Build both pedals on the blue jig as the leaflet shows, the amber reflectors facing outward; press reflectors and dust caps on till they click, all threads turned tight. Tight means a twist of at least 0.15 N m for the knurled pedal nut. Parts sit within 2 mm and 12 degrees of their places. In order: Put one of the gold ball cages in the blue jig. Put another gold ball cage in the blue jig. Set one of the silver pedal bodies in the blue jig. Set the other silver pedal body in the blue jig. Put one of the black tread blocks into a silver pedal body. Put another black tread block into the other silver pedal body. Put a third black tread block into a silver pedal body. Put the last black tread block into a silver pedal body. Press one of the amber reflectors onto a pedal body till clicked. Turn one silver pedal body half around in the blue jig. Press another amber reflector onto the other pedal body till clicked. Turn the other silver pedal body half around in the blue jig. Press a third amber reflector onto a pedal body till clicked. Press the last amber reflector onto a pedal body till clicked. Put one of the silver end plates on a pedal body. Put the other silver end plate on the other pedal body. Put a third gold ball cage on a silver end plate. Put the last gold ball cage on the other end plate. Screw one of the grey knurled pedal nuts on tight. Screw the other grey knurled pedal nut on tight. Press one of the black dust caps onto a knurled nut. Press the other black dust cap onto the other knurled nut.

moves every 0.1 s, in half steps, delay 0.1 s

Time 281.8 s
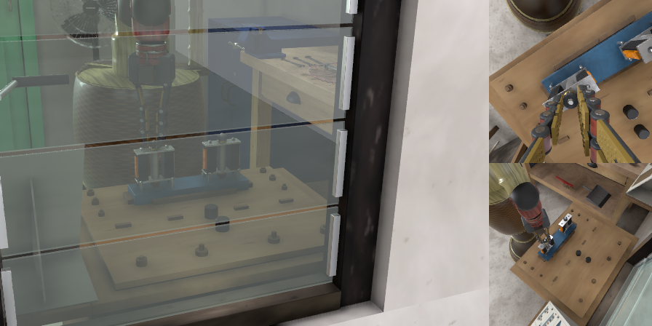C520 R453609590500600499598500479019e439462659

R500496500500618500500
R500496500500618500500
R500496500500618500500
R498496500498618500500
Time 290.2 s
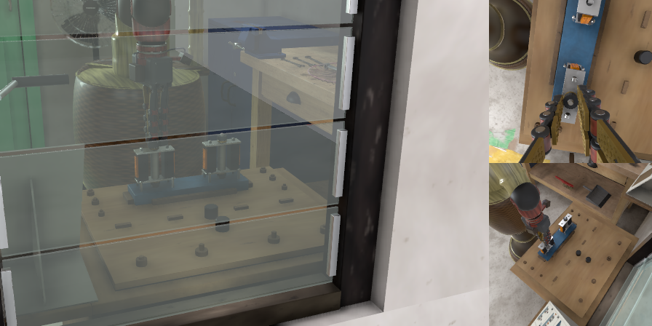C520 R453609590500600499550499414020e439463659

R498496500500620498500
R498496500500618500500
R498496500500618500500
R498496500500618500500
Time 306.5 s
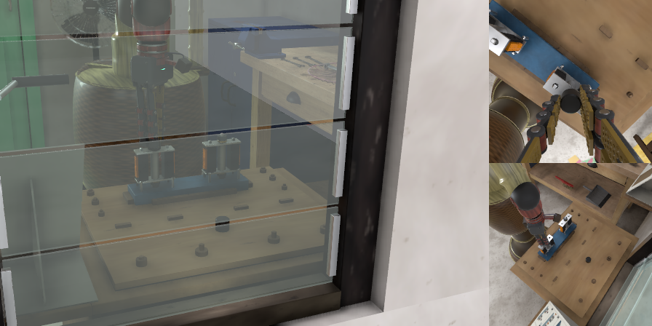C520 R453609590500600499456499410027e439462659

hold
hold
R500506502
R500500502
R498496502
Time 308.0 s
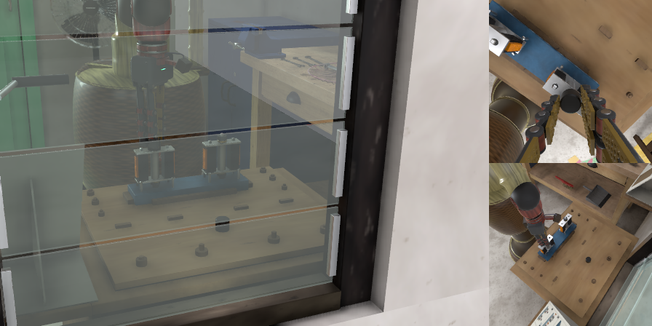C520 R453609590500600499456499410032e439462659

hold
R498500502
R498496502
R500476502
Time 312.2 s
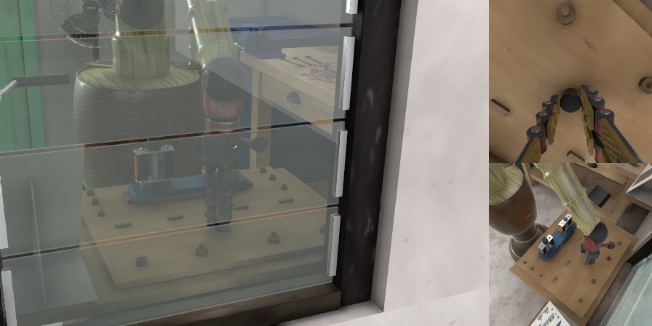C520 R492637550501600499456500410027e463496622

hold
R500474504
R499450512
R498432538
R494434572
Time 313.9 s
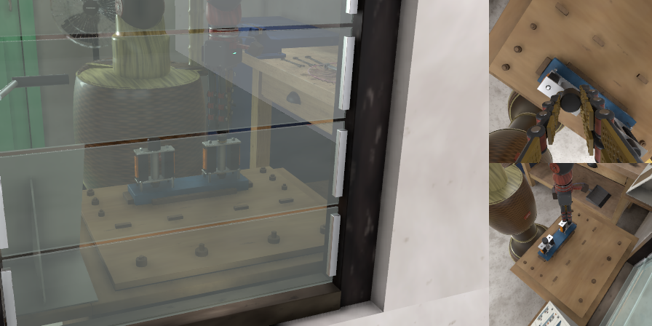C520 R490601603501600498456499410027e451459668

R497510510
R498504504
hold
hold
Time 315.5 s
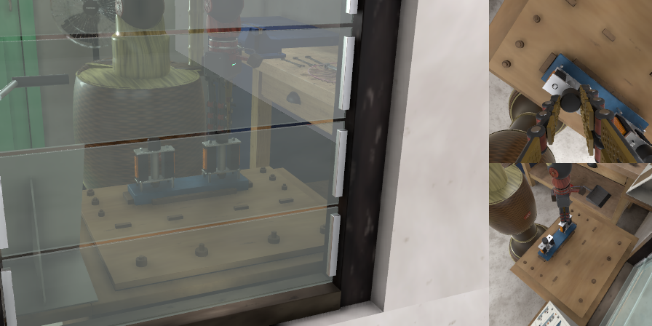C520 R490609606500600499456499410027e453462666

R498510500
R498506500
R498500500
R498496500
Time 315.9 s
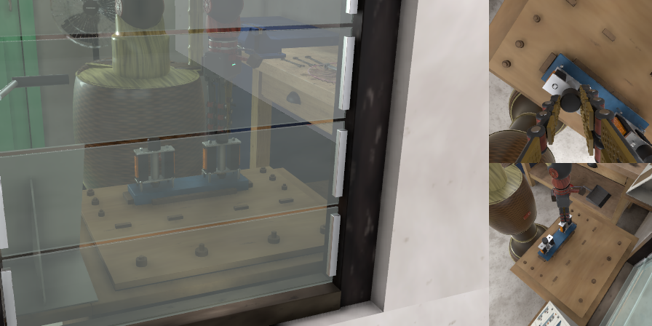C520 R490609606500600499456499410027e453463666

R498492500
hold
hold
R498494500
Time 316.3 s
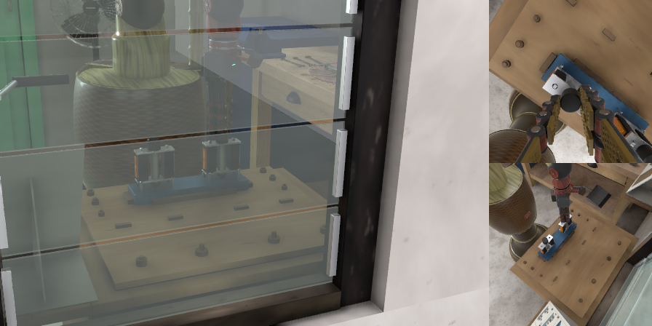C520 R490609606500600499456499410027e453462666

R498496500500500500511
hold
hold
Re498506504
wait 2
R498492502
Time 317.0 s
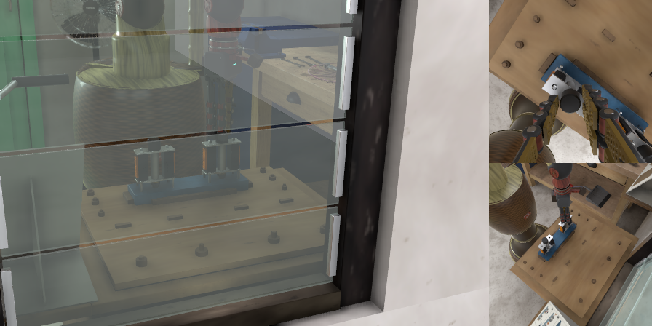C520 R490609606500600499456499410037e453463666

R498474502
R498452502
R498426500
R496412502
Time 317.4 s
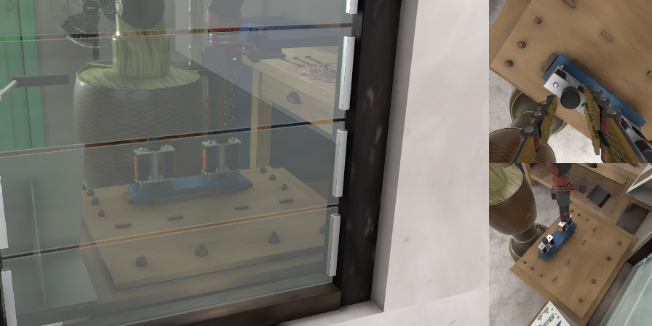C520 R490604605500600499456499410038e451461669

R498412502
R498426502
R498448500
R498466500
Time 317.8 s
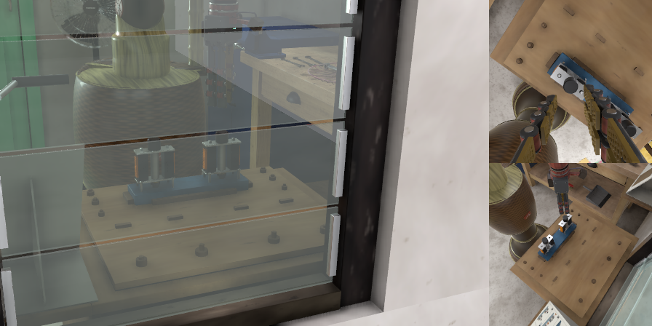C520 R490588606501600499456499410038e446455677

R496482500
hold
hold
hold
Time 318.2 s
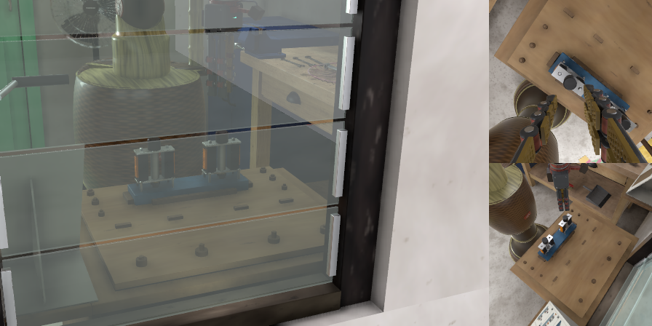C520 R490584606500600499456499410038e445454679

hold
hold
hold
hold
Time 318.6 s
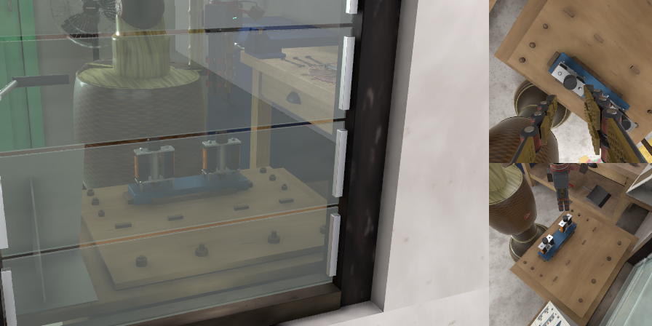C520 R490584606500600499456499410038e445454679

hold
hold
hold
hold
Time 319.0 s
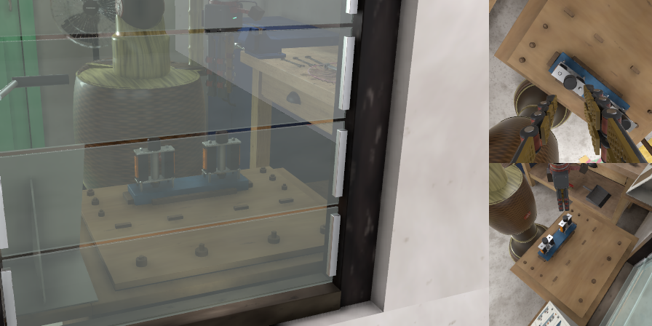C520 R490584606500600499456499410038e445454679

done
